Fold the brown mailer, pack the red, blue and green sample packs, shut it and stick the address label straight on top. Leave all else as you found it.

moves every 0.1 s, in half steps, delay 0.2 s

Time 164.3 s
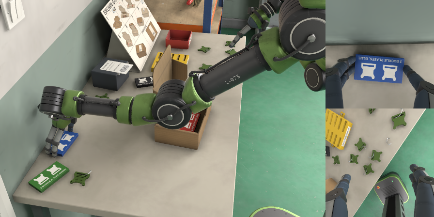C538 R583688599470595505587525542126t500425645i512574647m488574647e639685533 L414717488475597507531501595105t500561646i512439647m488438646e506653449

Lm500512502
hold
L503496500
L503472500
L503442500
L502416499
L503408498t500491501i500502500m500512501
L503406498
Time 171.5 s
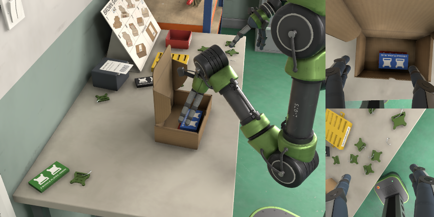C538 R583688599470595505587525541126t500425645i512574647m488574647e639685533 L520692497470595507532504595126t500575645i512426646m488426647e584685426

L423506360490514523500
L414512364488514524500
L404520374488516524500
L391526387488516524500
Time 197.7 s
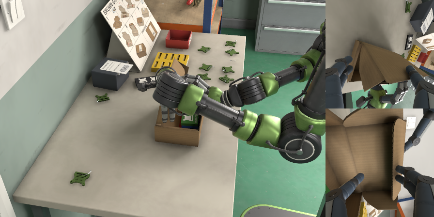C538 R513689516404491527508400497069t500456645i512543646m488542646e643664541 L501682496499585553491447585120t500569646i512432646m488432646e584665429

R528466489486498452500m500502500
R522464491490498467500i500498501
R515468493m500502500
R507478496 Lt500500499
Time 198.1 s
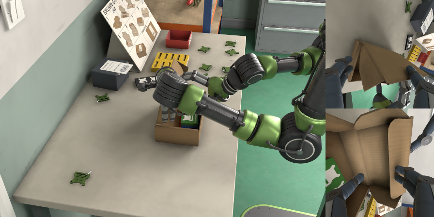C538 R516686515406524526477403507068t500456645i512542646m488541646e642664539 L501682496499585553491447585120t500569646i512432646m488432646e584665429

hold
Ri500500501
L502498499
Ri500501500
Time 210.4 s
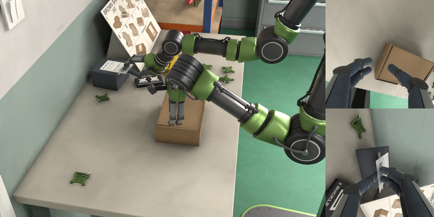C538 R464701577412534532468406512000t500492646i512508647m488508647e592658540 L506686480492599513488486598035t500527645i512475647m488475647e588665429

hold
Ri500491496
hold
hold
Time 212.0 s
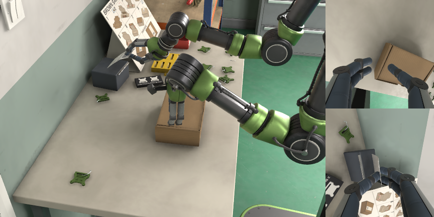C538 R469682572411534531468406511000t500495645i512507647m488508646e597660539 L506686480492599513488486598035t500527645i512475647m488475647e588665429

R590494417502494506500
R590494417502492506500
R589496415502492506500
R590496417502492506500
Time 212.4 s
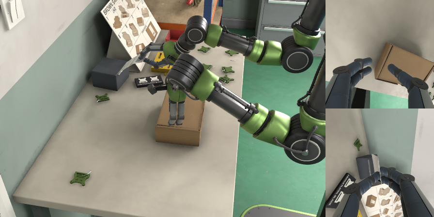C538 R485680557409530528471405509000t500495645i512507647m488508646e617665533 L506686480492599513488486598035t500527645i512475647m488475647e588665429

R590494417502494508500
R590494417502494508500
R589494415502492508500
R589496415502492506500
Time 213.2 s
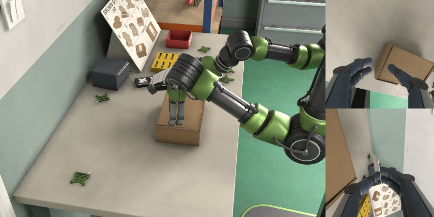C538 R513679530405524521477403505000t500495645i512507647m488508646e645664536 L506686480492599513488486598035t500527645i512475647m488475647e588665429

R552536451
R525552472
R509546489500498500500
hold
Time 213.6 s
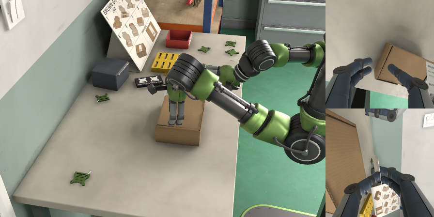C538 R525681518404521518480402504000t500495645i512507647m488508646e654661544 L506686480492599513488486598035t500527645i512475647m488475647e588665429

R502508499
hold
hold
hold
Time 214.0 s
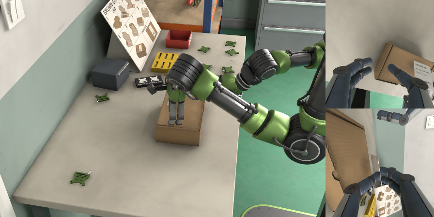C538 R526687517404521518480402504000t500495645i512507647m488508646e654660545 L506686480492599513488486598035t500527645i512475647m488475647e588665429

hold
R500516500
R500532500 L504500505
R502542499500500492500 L506504534496502501500
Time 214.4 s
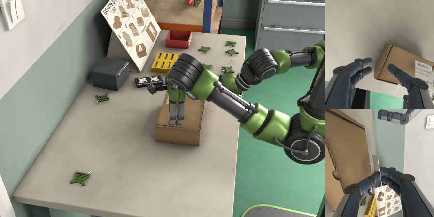C538 R526687517404521518479402504000t500495645i512507647m488508646e654660545 L506686480492599513488486598035t500527645i512475647m488475647e588665429

R504540499496500480500 L509508566494504500500
R506534498494500466500 L511510593492506500500
R506530498491500457500 L512510603489506499500
R506526498491500450500 L513510607489508499500
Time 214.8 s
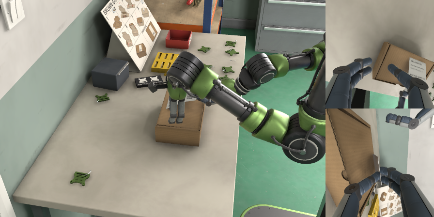C538 R526693517405525518476403504000t500495645i512507647m488508646e653661544 L507687485492599511489488599035t500527645i512475647m488475647e587665430

R504524499491500450500 L511510607490508501500
R501516498493500462500 L513510607492508500500
L512512603492506500500
L512522588494506500500
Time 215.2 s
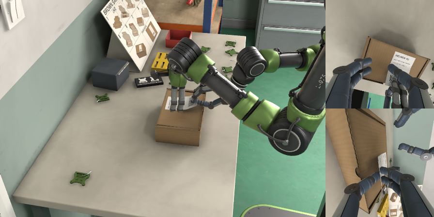C538 R527699517414549516451413509000t500495645i512507647m488508646e647663539 L508689502493600505493495600035t500527645i512475647m488475647e580664436

R504500499 L510536568494504500500
L508546541
L506550519
L506544505
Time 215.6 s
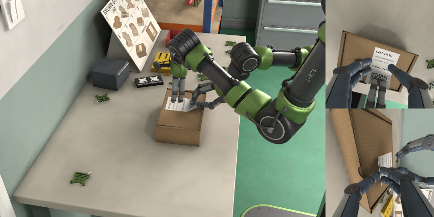C538 R527700517419557515444418511000t500495645i512507647m488508646e643664538 L510692518493600500497500600035t500527646i512475647m488475647e576662444

L504536499
L501530498
L501526498
L501526498
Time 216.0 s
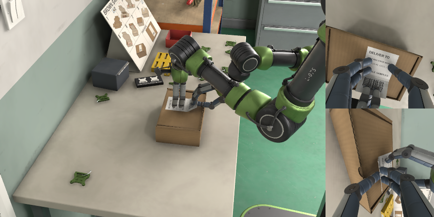C538 R527700517419557515444418511000t500495645i512507647m488508646e644664538 L511700520493600499497500600035t500527646i512475647m488475647e576662444

hold
hold
hold
R500496500t500503498i500496498m500496498 Lm500502502
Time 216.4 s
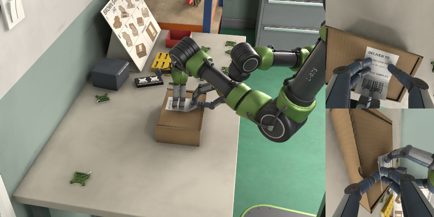C538 R527700517419557515444418510000t500495645i512507647m488508646e643664537 L511700521493600500497500600035t500526645i512475647m488473645e576662445

R498494501t500499500i500499500m500499500 Lt500501501
R498492501t500498500i500502500m500502500
R498492501t500498500i500503500m500503500
R498492501t500497500i500505500m500505500 Lt500502501
R496492501t500491499i500508500m500508500
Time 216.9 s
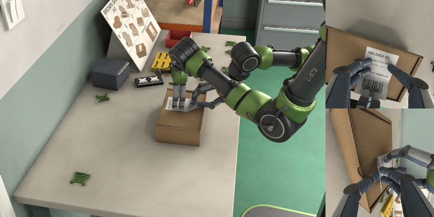C538 R527699517419557515444418510000t500492646i512508647m488509646e643664537 L511700521493600500497500600035t500526645i512475647m488474646e576662445

R496492501t500489499i500507500 Lm500503503
R496492501t500491499m500504500 Lt500502502
R500494500t500493499
hold
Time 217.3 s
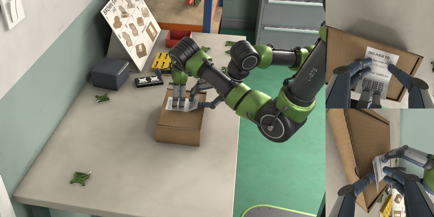C538 R526698517419557515444418510016t500483645i512516647m488516646e643664537 L511700521493600500497500600035t500526645i512475647m488474646e576662445

hold
Rt500499500
hold
Rt500500501
Lt500502500
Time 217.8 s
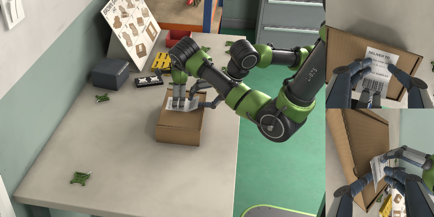C538 R526697517419557515444418510021t500479645i512517647m488517646e642664537 L511700521493600500497500600035t500526646i512475647m488474647e576662445

Rt500501501
hold
Rt500501500
Rt500502500
hold
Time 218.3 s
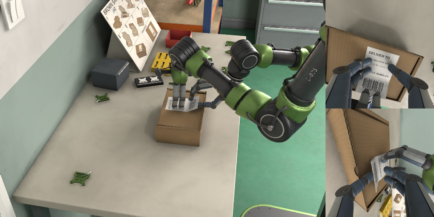C538 R527697517419557515444418510020t500480646i512517647m488517646e642664537 L511700520493600500497500600035t500527646i512475647m488475647e576662445

hold
hold
Lm500501502
Rt500501499
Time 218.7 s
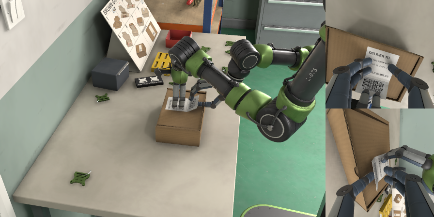C538 R527697517419557515444418510018t500482646i512517647m488517646e642664537 L511700520493600499497500600035t500527646i512475647m488475647e575662445

R496502501
R497502503
hold
hold
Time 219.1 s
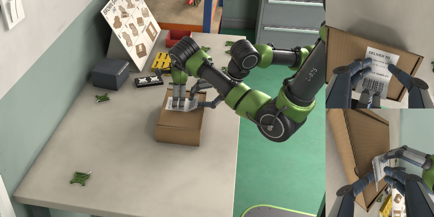C538 R527697517419557515444418510018t500482645i512517647m488517646e642664537 L511700520493600499497500600035t500527645i512475647m488475647e575662445

R508500500
R520500498
R530500497
R538498495t500501500
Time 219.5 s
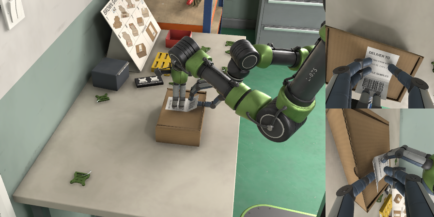C538 R527698517419557515444418510018t500482645i512517647m488517646e642664537 L511700520493600499497500600035t500527645i512475647m488475647e575662445

R548496492t500502499 Lm500501502
R555490494
R555476510501498496500 Lm500500502
R552462533500500492500 L498522494
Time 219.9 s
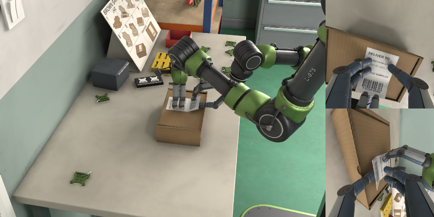C538 R530698517419556515445417511019t500481647i512517647m488517646e646663539 L511700521494600499497500600034t500526645i512475647m488475646e576662445

R537462568498500488500t500501499 L500506494m500498502
R522474600497500484500t500499500 L507490494500500500500m500497502
R515480619497500484500t500499500 L525480493499500496500t500501501m500496502
R517482624497500484500 L545472491500500494500m500495502
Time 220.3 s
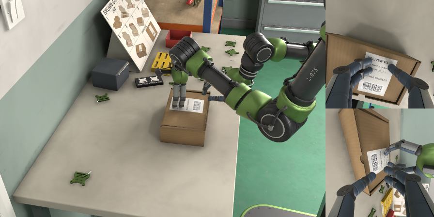C538 R538693521421559515442419510017t500483645i512517647m488517646e653662540 L511700521493600500497500600034t500527645i512475647m488478646e576662445

R519480626497502484500 L565476487502500491500t500499500m500498500
R521482619497502484500 L573488484501500489500m500500498
R515486585 L557510487
R508494546 L533528492
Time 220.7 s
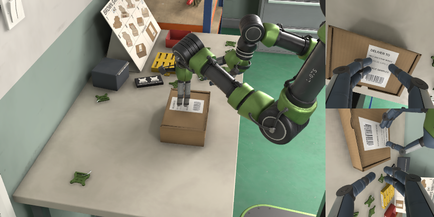C538 R541690541427567513434426512018t500482645i512517647m488517646e653662530 L516697519496600500497500600037t500528646i512475647m488474648e578663443

L513536496
L506532498
L504522499
hold
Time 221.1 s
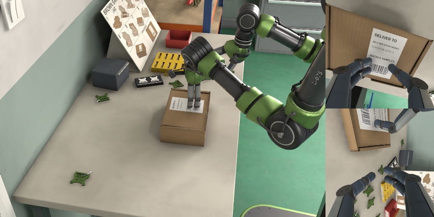C538 R542688553430570512431429513018t500482645i512517647m488517646e649663526 L524701518500600500497500600035t500527646i512475647m488474646e583664439

hold
hold
L503498495
L505482494
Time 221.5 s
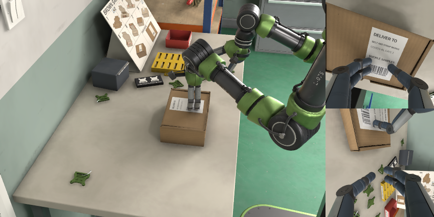C538 R543688552430570513431429513018t500482645i512517647m488517646e649663526 L524701518499600501497499600035t500526645i512474646m488474646e583664439

L516476489
L525476486
L526496488
L519516492
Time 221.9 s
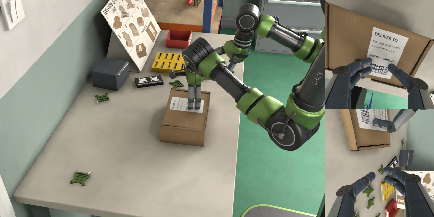C538 R542689553430570513431429513018t500482645i512517647m488517646e649663526 L524699518500600500497500600036t500527646i512475647m488474646e583664439

L509528495
L503530497
hold
L501514498
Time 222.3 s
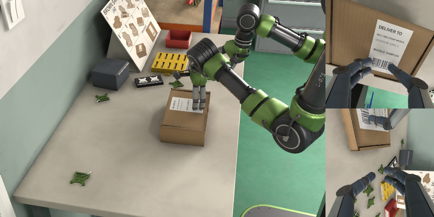C538 R543688552430570513431429513018t500482645i512517647m488517646e649663526 L528700516500600500497500600036t500527646i512475647m488474646e585664437

hold
hold
L499496498
L500480494
L497462478498496501500
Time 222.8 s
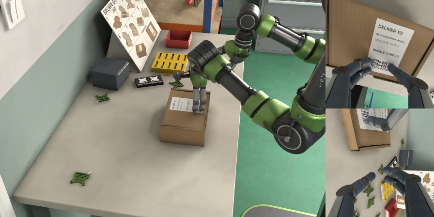C538 R543688552430570513431429513018t500482645i512517647m488517646e649663526 L528701516499600501497499600035t500526645i512474646m488474646e585664436

L495450456499494504500
L493456423500492508500
L490468397499492511500
L486478379497490511500
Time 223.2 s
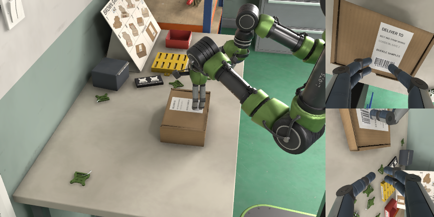C538 R542689553430570513431429513018t500482645i512517647m488517646e649663526 L527696514499600500496500600036t500527646i512475647m488474646e586665436

L485482375498490513500
L485484375498490513500
L486484377498490513500
L486482377498490513500
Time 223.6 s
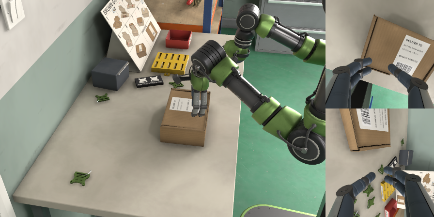C538 R543688552430570513431429513018t500482645i512517647m488517646e649663526 L525692495492600500490500600036t500527646i512475647m488474646e594665427

L488484383498490513500
L493488414497492509500
hold
hold
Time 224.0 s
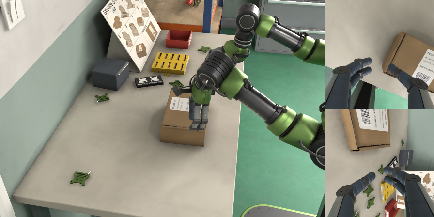C538 R542688552430570513431429513018t500482645i512517647m488517646e649663526 L522689475485599499485499599036t500527646i512475647m488474646e604665421

hold
hold
hold
R507488504t500491500i500509499m500509500 L506488492t500508499i500492500m500492500
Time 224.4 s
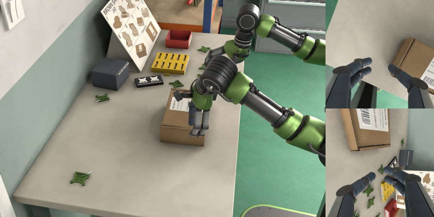C538 R542688552430570513431429513018t500482645i512517647m488517646e649663526 L521688469483598497483500598036t500527646i512475647m488474646e607665421

R515476508t500483500i500517499m500517500 L511476486t500516499i500483500m500484500
R521466513t500477500i500524500m500524500 L515466481t500523500i500476500m500477500
R523464514t500474500i500526500m500526500 L516464478t500526500i500473500m500474500
R523464514t500473500i500527500m500527500 L516464478t500523500i500477500m500474500
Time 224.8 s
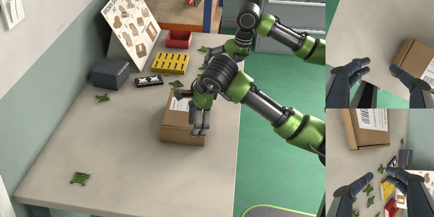C538 R543687553430570513431429513034t500474646i512525646m488524646e649663526 L522687468483598497483500598050t500535645i512468647m488467647e608664421

R523466514t500476500i500526500m500526500 L516464478t500525499i500480500m500476500
R522470512t500479500i500521500m500521500 L516464478
R515480508501500502500i500512500 L515466479i500489499m500491499
R509490503t500490499i500509499m500510499 L510476484t500502500
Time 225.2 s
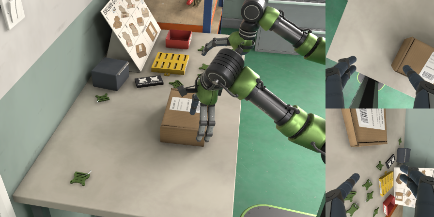C538 R547680556430570513431429513106t500438646i512561647m488561647e649663524 L524680464483598497483500598120t500570646i512434647m488431647e609664421

hold
Rm500503500
L502498499
hold
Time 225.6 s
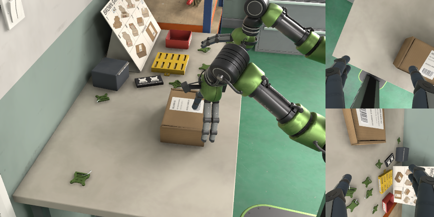C538 R549679556430570513431428513126t500426645i512573646m488574646e649662523 L526676462483598497483500598126t500575645i512426646m488426646e609664421

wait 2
R502498499
R504498499
hold
R504498499
hold
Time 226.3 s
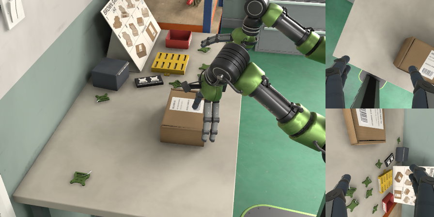C538 R549678556430570513431428513126t500425645i512573646m488574647e649662523 L526676462483598497483500598126t500575645i512426646m488426646e609664421

hold
hold
hold
hold
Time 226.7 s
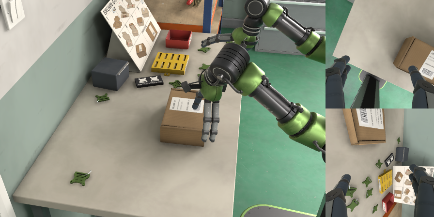C538 R549678556430570513431428513126t500425645i512573646m488574647e650662523 L526676462483598497483500598126t500575645i512426646m488426646e609664421

hold
hold
hold
hold
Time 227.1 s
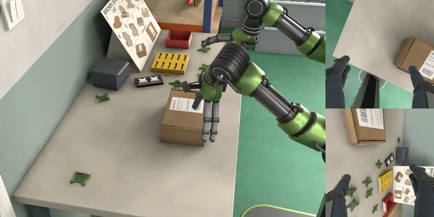C538 R549678556430570513431428513126t500425645i512573646m488574647e650662523 L526676462483598497483500598126t500575645i512426646m488426646e609664421

done
